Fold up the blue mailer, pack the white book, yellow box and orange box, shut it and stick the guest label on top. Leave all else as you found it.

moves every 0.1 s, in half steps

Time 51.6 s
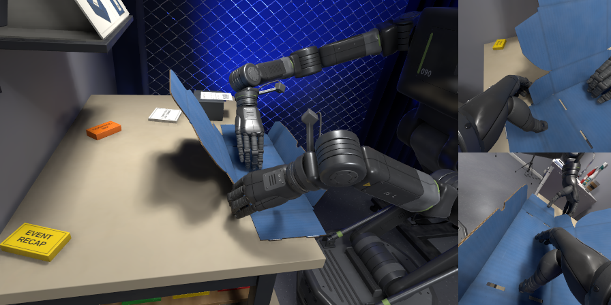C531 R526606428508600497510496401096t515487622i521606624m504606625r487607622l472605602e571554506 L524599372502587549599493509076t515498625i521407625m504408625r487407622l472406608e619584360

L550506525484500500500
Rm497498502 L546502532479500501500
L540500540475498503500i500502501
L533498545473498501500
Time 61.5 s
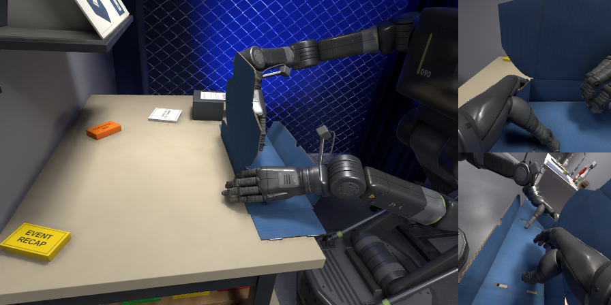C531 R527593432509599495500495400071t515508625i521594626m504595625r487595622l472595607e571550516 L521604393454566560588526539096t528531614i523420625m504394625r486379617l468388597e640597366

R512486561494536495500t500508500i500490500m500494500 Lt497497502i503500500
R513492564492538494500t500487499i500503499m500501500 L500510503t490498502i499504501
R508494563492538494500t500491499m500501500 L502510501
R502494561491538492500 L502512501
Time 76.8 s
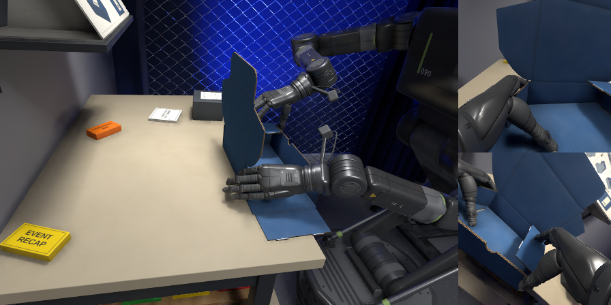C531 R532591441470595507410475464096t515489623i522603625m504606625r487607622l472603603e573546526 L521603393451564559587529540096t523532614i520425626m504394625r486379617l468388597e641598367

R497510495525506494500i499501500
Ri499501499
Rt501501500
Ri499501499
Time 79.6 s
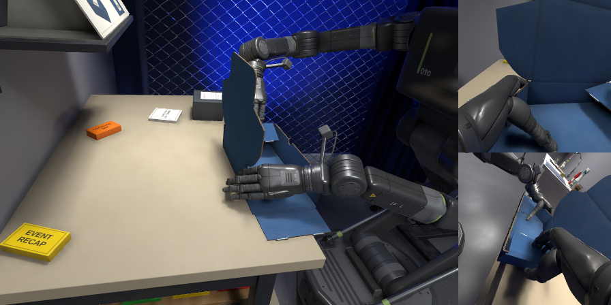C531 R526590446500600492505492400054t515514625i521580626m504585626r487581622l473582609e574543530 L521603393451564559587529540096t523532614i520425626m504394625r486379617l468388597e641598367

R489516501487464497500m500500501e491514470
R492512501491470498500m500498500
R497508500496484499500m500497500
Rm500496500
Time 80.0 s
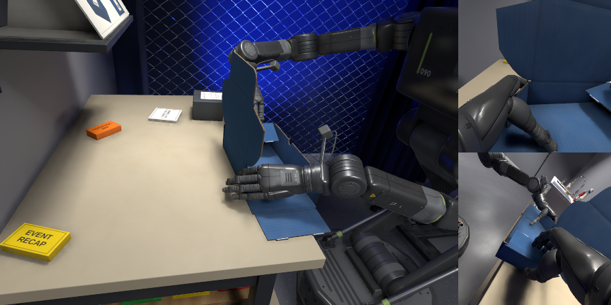C531 R524591446502599485521485403053t515514625i521580626m503584626r487581622l473582609e572545526 L521603393451564559587529540096t523532614i520425626m504394625r486379617l468388597e641598367

Rm501496500
Rm501496499
R502506501t500502500i500497500m501496499r500498500l500498500
R503512500507500501500t500505500i500495500m500493499r500495500l500495500
R504518498512500502500i500495500r500495500
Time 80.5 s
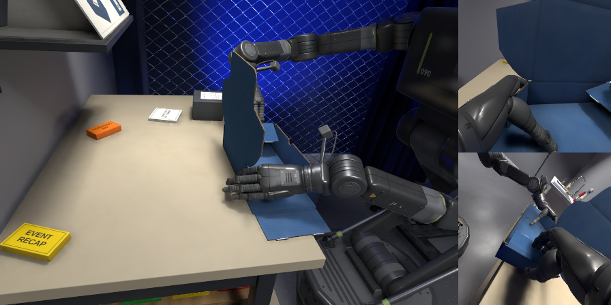C531 R524592446502599486520486403050t515515625i521578626m504582626r487579622l473580609e572545525 L521603393451564559587529540096t523532614i520425626m504394625r486379617l468388597e641598367

R505522497516500503500t500504500i500500499m500500499r500495500l500495500
R504526495517500501500t500504500i500502500r500494500l500495500
R504528495519500502500t500504500m500503500r500494500l500495500
R504532498519500502500t500504499r500499500l500495500
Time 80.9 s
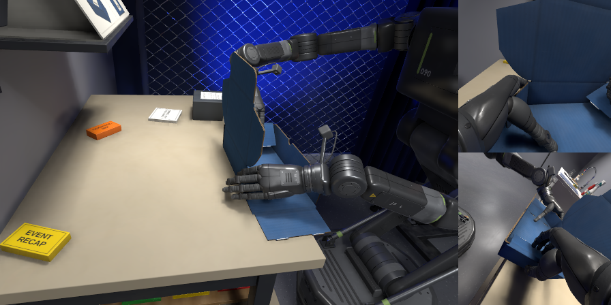C531 R525597445500600498521498402044t515521625i521578626m504581625r487572622l473573609e571545522 L521603393451564559587529540096t523532614i520425626m504394625r486379617l468388597e641598367

R503530500519500502500t500505500r500501500l500495500
R502526501517500504500t500504500l500495500
R500518503513500503500t500503500l500495500
R500512503509500502500t500504499i500497500m500498500l500507500
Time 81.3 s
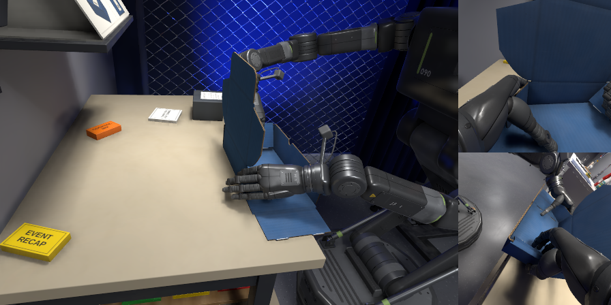C531 R525601445498600507521507402040t515525625i521579626m504581625r487575622l473568609e570544520 L521603393451564559587529540096t523532614i520425626m504394625r486379617l468388597e641598367

R500508503t500506498i500494499m500497499l500507500
R500504503504500501500m500497500
R500504503t500505499r500498500
Rt501504499i500496500m500499500
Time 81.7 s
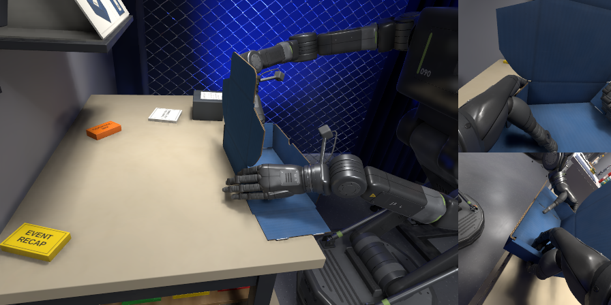C531 R525602446497599510521510403033t515529623i521575625m504578625r487574622l473575609e570544519 L521603393451564559587529540096t523532614i520425626m504394625r486379617l468388597e641598367

R500500503496500499500t501505500m500498500r500497499
R499498504490500497500t501506499i500495500l500499500
R499496507485500496500t501508498i500494499m500498499
R498496506484500497500t501509498i500493499m500497500l500498500
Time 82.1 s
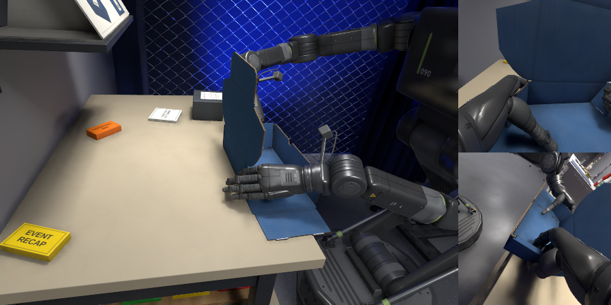C531 R525602446499600504521504402029t516531623i521574625m504577625r487573621l473574609e571546521 L521603393451564559587529540096t523532614i520425626m504394625r486379617l468388597e641598367

R498496506484500497500t501509498i500493499r500498500
R498494506484500497500t500509498i500492499m500497500r501497500 L501516498
R498494506485500496500t500510497i499492498m500497499l500498500
R498494506485500496500t500511497i499491498m500497499r500496499l500498500
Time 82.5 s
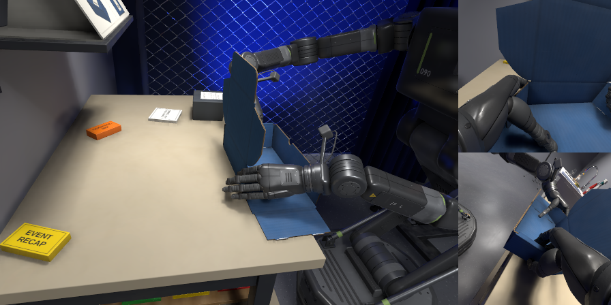C531 R525602448501600493521493403021t516535623i521571625m504573625r488571621l473573609e573549524 L521603393451564559587530540096t522532614i520425626m504394625r486379617l468388597e641598367

R499494502490502497500t500511497i499491498m500497500r500496499l500497500
Rt501511497r500496499
R501496498499500502500t501512496i500491498m500497500l500498500 L503516500
Rt501514495i500491498m500496499r500497500l500498500
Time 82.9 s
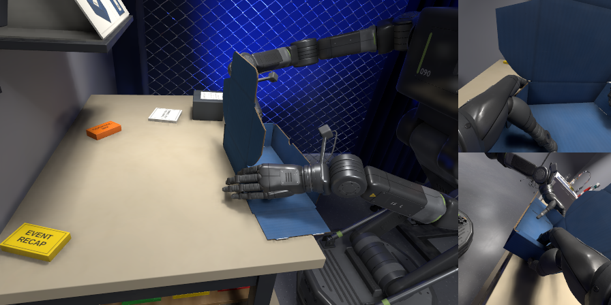C531 R524601448502599488520488403016t516538623i520567624m504570624r488568621l472570609e573550525 L521603393451564559587530540096t522532614i520425626m504394625r486379617l468388597e641598367

Rt501515494i500490498r500497500l500498500
R500496497498500499500t501516494i500490498m500497499r500497500l500498500
R500496497494500498500t501517493i500490497m500497499r500496499l500498500
R501496498490500497500t501518493i500489497r500496499
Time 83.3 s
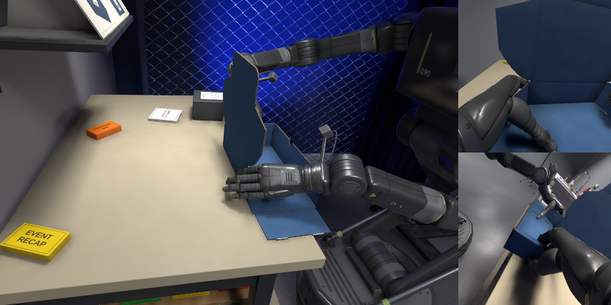C531 R524601448503599487521486403012t516539622i521565625m504567624r488566621l472568609e574550525 L521603393451564559587530540096t522532614i520425626m504394625r486379617l468388597e641598367

R501496498487500497500t502520492i500489497m500497500r500496499l500498500
R501494498487500497500t502521491i499488496m500497499r500496499
R501494498487500497500t502522490i499488496m500496499r500496499l500498500 L501516498
R500494497487500497500t502522490i499488496m500496499r500496499l500498500
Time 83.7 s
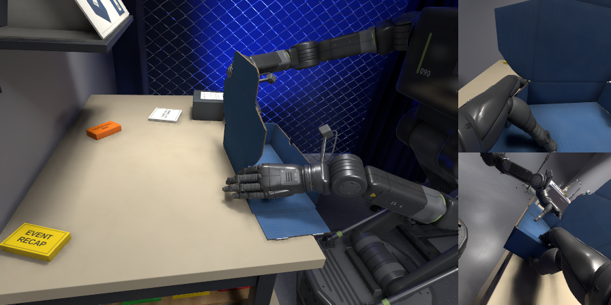C531 R524601449504598478520478405006t516542622i520561624m504564623r488564620l472566609e575552526 L521602393451564559587530540096t522532614i520425626m504394625r486379617l468388597e641598367

Rt502521490r500496499l501497500
Rt502522489i500488496
Rt502524488m500497499
Rt502525488i500487496m500496499r501496499l500496499 L502516501
hold
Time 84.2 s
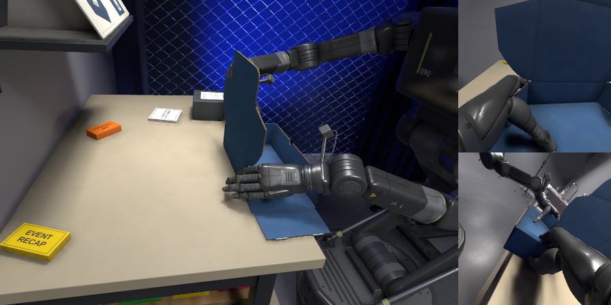C531 R524601449505597475520475405005t516542622i521561624m504562623r487563620l473565609e575553526 L520602393451564559587530540096t522532614i520425626m504394625r486379617l468388597e641598366

R502496494510500503500e493482499
R502498491526500506500
R503500490535502508500
R503504490535502508500i499487495
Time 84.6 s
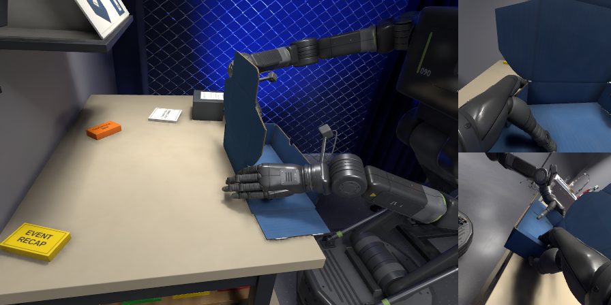C531 R524601448502599490521490403004t516542622i521560625m504562623r488562620l473563609e573549525 L520602393451564559587530540096t521532614i520425626m504394625r486379617l468388597e641597366

R502506491533500506500
R501510493531500507500i499488495
R501514496525500504500t502526487r500498500
R503518497517500504500
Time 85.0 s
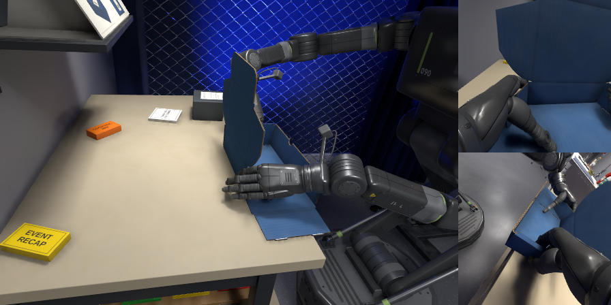C531 R524602448497600510521510403004t516541623i521560624m504561623r488561620l473562609e570544521 L520603393451564559587529540096t521532614i520425626m504394625r486379617l468388597e641597366

R501522498513500503500
R501526498510500500500
R501530498510500500500t503528485i499488495
R501534498510500500500
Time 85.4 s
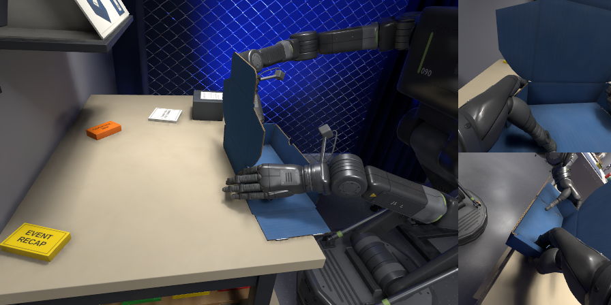C531 R524602448496599516521516403004t516541623i521559623m504561623r488561620l473562609e569543518 L521603393452564559587529540096t521531614i520425626m504394625r486379617l468388597e641597366

R502534501 L502516501
hold
R502528501
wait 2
R502530501 L499516502
R502532501
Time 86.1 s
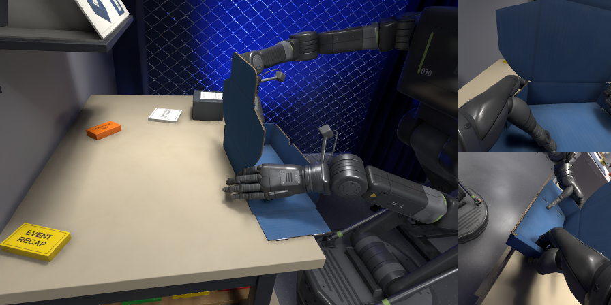C531 R524603448495598517521518404004t516540623i520558622m504560622r488560620l473562609e569543518 L521603393452564559587529540096t521531614i520425626m504394625r486379617l468388597e641597366

hold
R502534501
hold
hold
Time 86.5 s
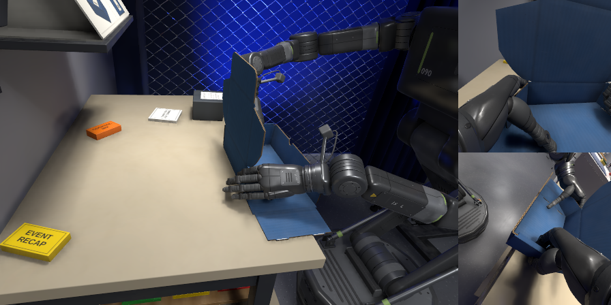C531 R524604448495598517521518404004t516540623i520558622m504560622r488560620l473562609e569543518 L521603393452564559587529540096t521531614i520425626m504394625r486379617l468388597e641597366

hold
R502530501
R502532501
R502534501
R502534501 L499518502
hold
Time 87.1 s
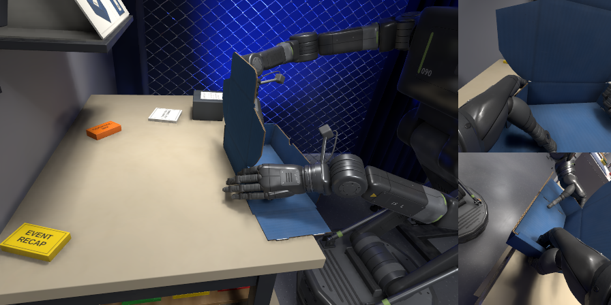C531 R524605448495598517521518404004t516540623i520558622m504560622r488560620l473562609e569544517 L521603393452564560587529540096t521531614i520425626m504394625r486379617l468388597e641597366

hold
L499494494t494476511i501501500m500506500r502520505l504511507
L501474486t494470511m500511500r502525505l504515509
R503530503 L504462470t495471509m500512500r501523504l503514508
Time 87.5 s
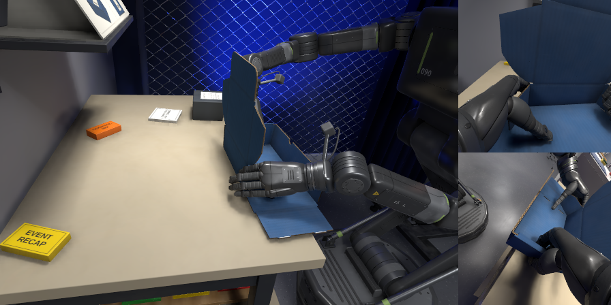C531 R524605448495598517521518404004t516540623i520558622m504560622r488560620l473562609e569544517 L521599392451565559587531539081t517510624i521425626m504401625r488399621l472399604e641597365

L508464455m500512500r500513501l501508504
L516472446495500503500t499490500m500512500r500512500l500508503
L521472448493502499500t499489500m500512500r500512500l500508503
L531466461485504496500t500488500m500512500r500511500l500508502
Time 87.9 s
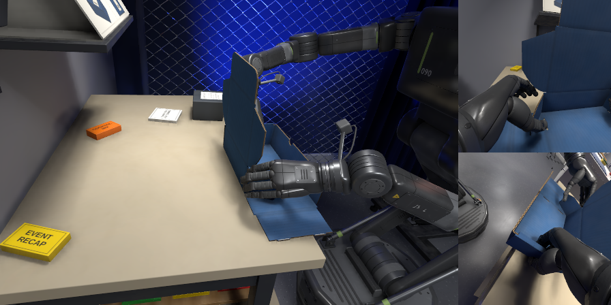C531 R524605448495598517521518404004t516540623i520558622m504560622r488560620l473562609e569544517 L525593381451567556587533537058t515494625i521426626m504416625r488415622l472410609e643595357

L543456476478506492500t500489500m500512500r500512500l500510501
L554448490469508490500t500489500m500512500r500512500l500513500
L560442502465508490500t500490500m500512500r500512500l500512500
L561442513465508490500t500490500m500512500r500512500l500512500
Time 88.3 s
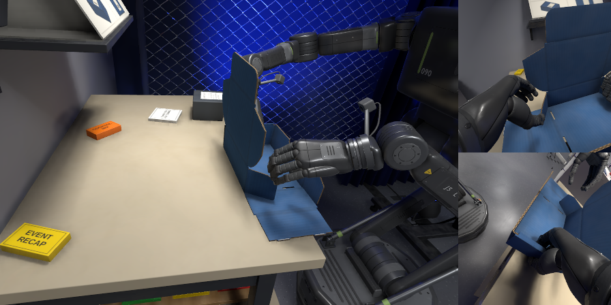C531 R524605448495598517521518404004t516540623i520558622m504560622r488560620l473562609e569544517 L537582379458580542591535525038t515481625i521426626m504431626r487429622l472424609e646591348

L559446522467508494500t500490500m500512500r500512500l500512500
L553458540468510502500t500489500m500506500r500512500l500512500
L546470560470510509500t500489500m500506500r500506500
L541484582471510517500t500496500i500503500m500501500r500501500
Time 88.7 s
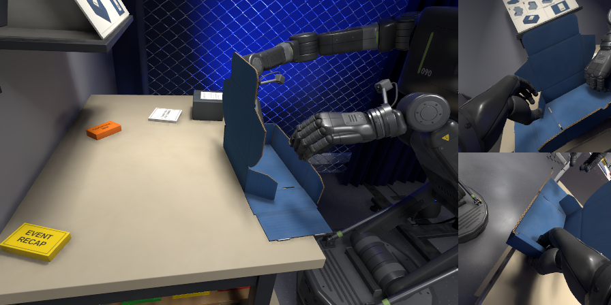C531 R524605448495598518521518404004t516540623i520558622m504560622r488560620l473562609e569544517 L548574388457587525590542511021t515469625i521426626m504440626r487441622l472437609e645589345

L539492595473508524500t501489496i500511498m500506498r500500499l501502500
L535494600476508527500t500498500i500503500m500502500r500502500l501503500
L532494600476508527500t500497500i500506500r500502500
L526496595480508525500i500507501
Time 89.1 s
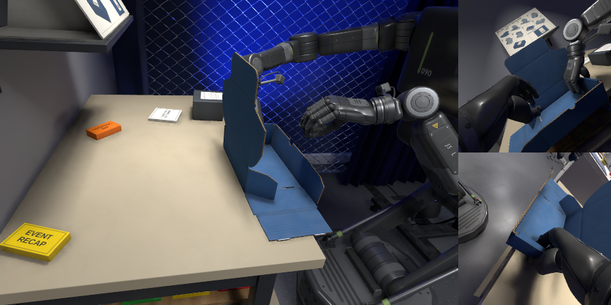C531 R524605448495598517521518404004t516540623i520558622m504560622r488560620l473562609e569544517 L556573408442581512581558497012t515465624i521432626m504443626r487442622l473440609e648596357

L516500588484506520500t500496499i500504499m500501499
L500502580490504515500t502482493i500509497m500505497
L489504574494502513500t500500501i500504500m500499500e487512551
L482504567498502509500t499504502i500502501m500498501e471502530
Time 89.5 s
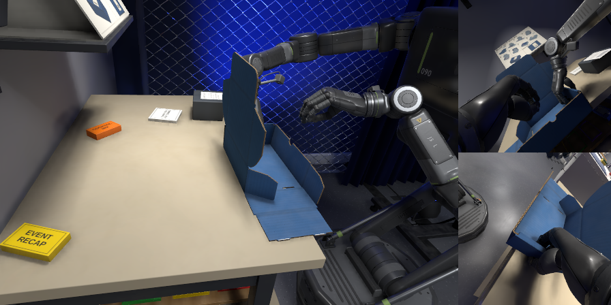C531 R524605448495598517521518404004t516540623i520558622m504560622r488560620l473562609e569544517 L556573425434574508574567490000t516457622i521441625m504444624r487442622l473440609e648600369

L477506566501502508500i500500502e455492515
L476506565502500507500t500497499i500502499m500501500e453490516
L477506564502500507500t500501500i500502500m500500501e467496535
L477504564502500507500i500502500m500500501e479500548
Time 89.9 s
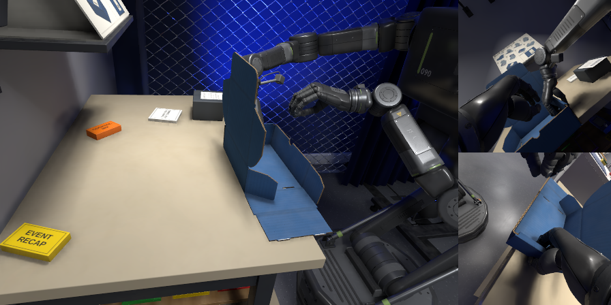C531 R524605448495598517521518404004t516540623i520558622m504560622r488560620l473562609e569544517 L551574439430571509570571491003t515461624i521442625m504443626r487442622l473440609e639599374

L477506566502502507500m500499500
L477506564502500507500
L479506561501500506500
L485504537
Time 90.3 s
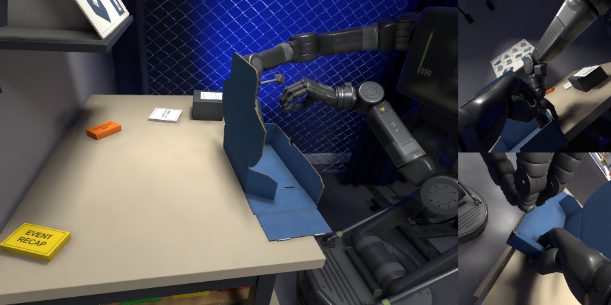C531 R524605448495598517521518404004t516541623i520559622m504560622r488560620l473562609e569544517 L547575452427567509567574491006t515463624i521443626m504442625r487442622l473440609e637599386

L492502514
L484508495502500501500
L475514490
L466520488
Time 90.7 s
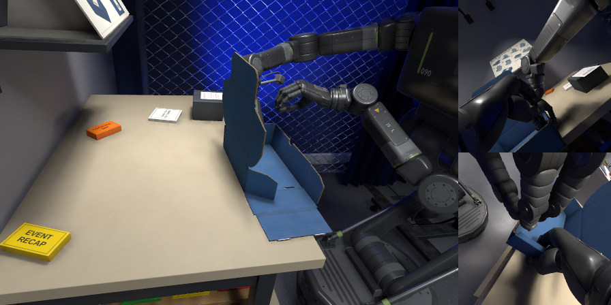C531 R524605448495598517521518404004t516541623i520559622m504561622r488561620l473562609e569544517 L544577452426567510566574491006t515463624i521443626m504442625r487442622l473440609e636599387

L466520491
L466520491
L469518490e485494490
L478512492
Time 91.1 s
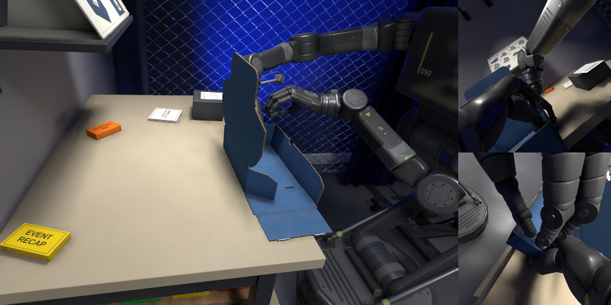C531 R524605448495598517521518404004t516541623i520559622m504561622r488561620l473562609e569544517 L537581450426567509566574491006t515463624i521443626m504442625r487442622l473440609e633597385

hold
hold
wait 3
L500498497
hold
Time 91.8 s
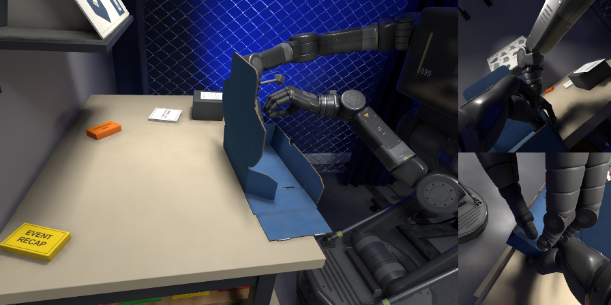C531 R524605448495598517521518404004t516541623i520559622m504561622r488561620l473562609e569544517 L537581450426567510566574491006t515463624i521443626m504442625r487442622l473440609e633597385

hold
hold
L500512497
L500522497
L500528497
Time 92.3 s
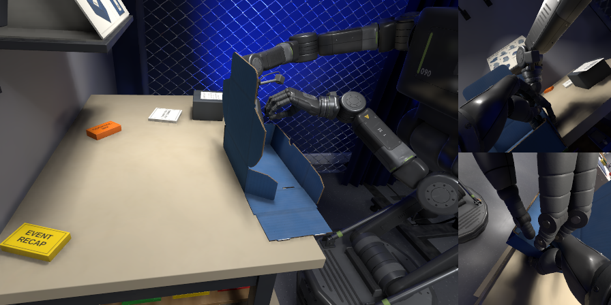C531 R524605448495598517521518404004t516541623i520559622m504561622r488561620l473562609e569544517 L537583450426567510566574491006t515464624i521443626m504442625r487442622l473440609e634598385

L498528496
L497528497500502500500
L497528497
L497534495t500505502
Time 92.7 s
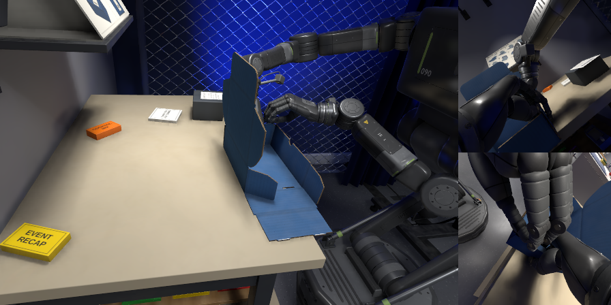C531 R524605448495598517521518404004t515541623i520559622m504561622r488561620l473562609e569544517 L538587450426566510565575491000t515456622i521443626m504442625r487442622l473440609e636599384

L497536495t499510503
L494532495t499515505
Lt499520506
Lt499524506
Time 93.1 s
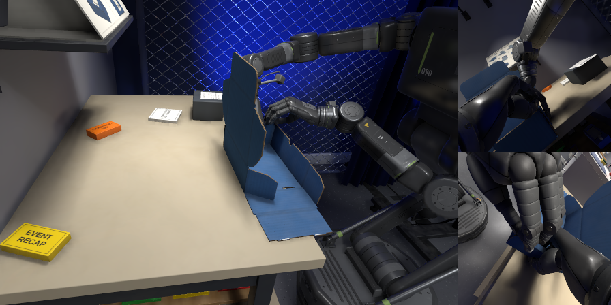C531 R524605448495598517520518404004t515541623i520559622m504561623r488561620l473562609e569544517 L538589451425565511565576491000t515450620i521440626m504442625r487442622l473440609e638599384

Lt499527507
Lt500530507
L492526494t500533507
Lt500535507
R496502499500500500500 Lt500538507
Lt500540507
Lt500542507
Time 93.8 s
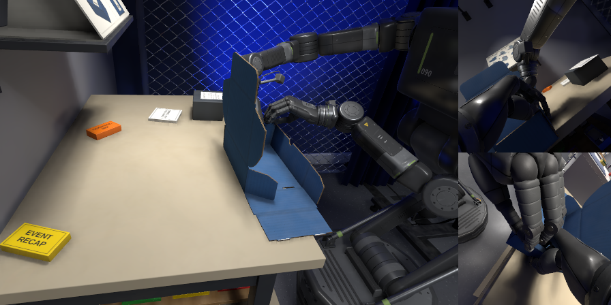C531 R524604448495598517521518404004t516541623i520559623m504561623r488561621l473562609e569544518 L538588451425565511565576491000t515452620i521442626m504442625r487442622l473440609e637599385

Lt500544506
R497500497500500500500
Lt501543505
R497502497 Lt502543505
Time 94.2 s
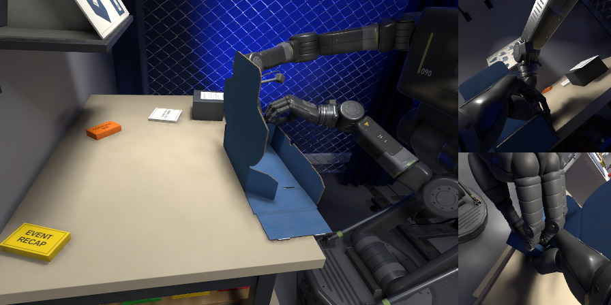C531 R524604448495598516521517404004t516541623i520560623m504561623r488561621l473562609e569544518 L538587451425565511564576491000t515455622i521442626m504442625r487442622l473440609e637599385

hold
Lt502543504
R497502497
Lt502543504
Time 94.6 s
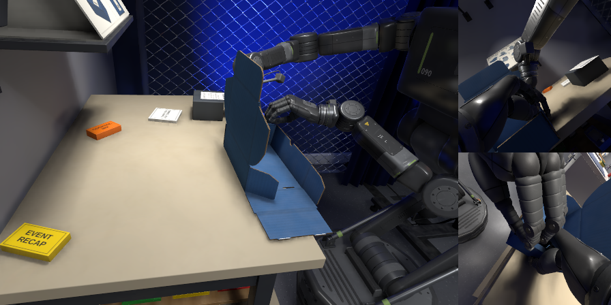C531 R524604448494598516521517404004t516541623i520560623m504561623r488561621l473562609e569544518 L538587451425565511564576491000t516456622i521443626m504442625r487442622l473440609e637599385

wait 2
Rt502523489i500490497m500498499
Rt501517493i501493499m501500500r500499500
Rt501513495i501495499m500501500
Rt500510496i500496499m500502500l500501500
Rt500507497i500497499r500499500 Lt502542504
Rt499506498i500498500m500503501
Rt500508497m500502501
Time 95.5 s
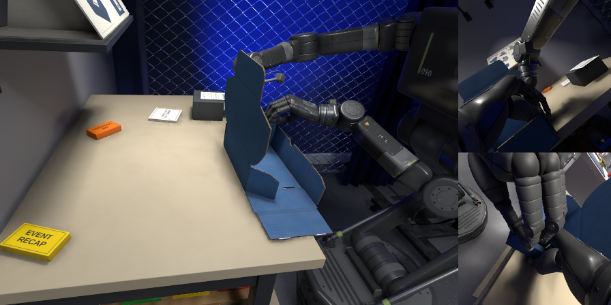C531 R524604448494598516521517404008t516540623i521560624m504564624r488561621l473563609e569544518 L538587451425565511564576491000t516457622i521443626m504442625r487442622l473440609e637599385

Rt500511496i500495499m500500501
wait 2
Rt501516493i499492497m500498499
Rt503527487i499486495m500495498r500497499
Rt503529486i499485494m500495498 L494528495
Rt503528486 L499506494499496494500
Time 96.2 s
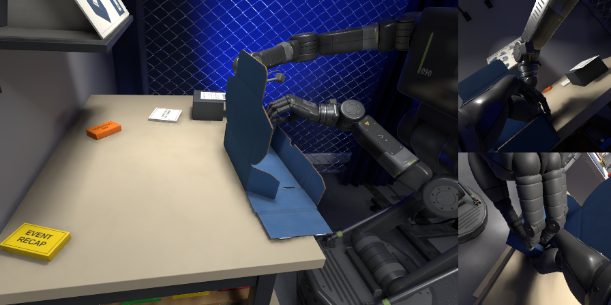C531 R524604448494598516521517404004t516541623i520560624m504562623r488561621l473563609e569544518 L538587451425565511565576491002t517460622i521443626m504442625r487442622l473440609e637599385

R497510497i500484494 L509490495498490496500
R500530500504500498500 L525484497498484499500e514506524
R502544501505502497500 L541492497500478500500t497528501e518506519
R503542503t503529485i499486495m500496499 L551508497502476501500t496520501e521506512
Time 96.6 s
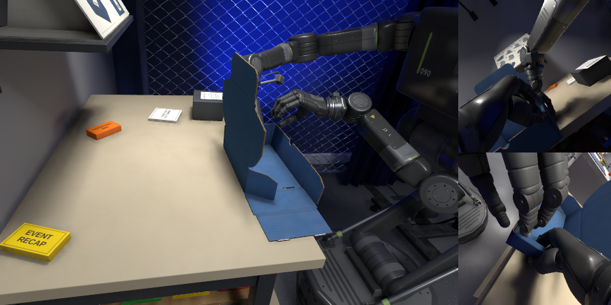C531 R524605447495598517520517404004t516540623i522558623m504561623r488560621l473563609e569544517 L544583450425566501566575498034t518492626i521443626m504442625r487442622l473440609e639600388

R503544505 L551520500500478503500t496496501e517506504
R503546505 L540532501500486503500t497474499e514506496
R503548505 L526542500499492502500t498471498e515506491
L510550498500496500500t499479497e516504493
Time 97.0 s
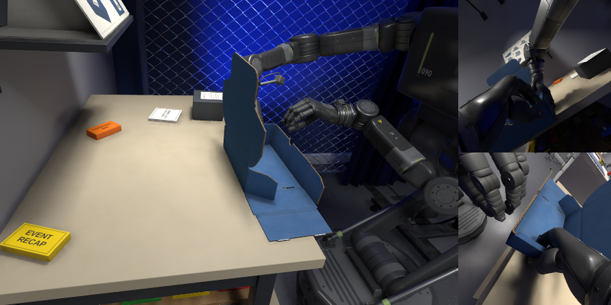C531 R524605447495599516520517403004t516540623i522557622m504560623r488560620l473563609e569545517 L553590451423564494564577504012t515470626i521443626m504442625r487442622l473440609e642601388

L497548497e512504494
L487540497t500496499e504502495
L481528495
L479516494
